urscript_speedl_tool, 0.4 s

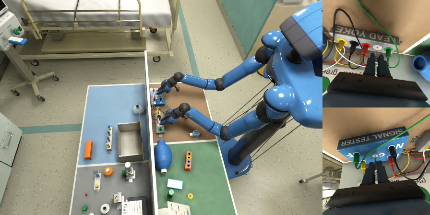R 33 1261 984, -64 77 -6, 9 0 -100, 13. L 59 1258 710, -64 77 -6, 9 0 -100, 13. Base. Camera 1338, 4 83 55, 100 -4 0

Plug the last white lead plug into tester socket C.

speedl(in_tool([0.019, 0.001, 0.022, 0.00, 0.00, 0.00]), a=5) # right
rq_move(255) # right
speedl(in_tool([0.019, 0.000, 0.022, 0.00, 0.00, 0.00]), a=5) # left
rq_move(255) # left
set_base([0.000, 0.000, 0.000])
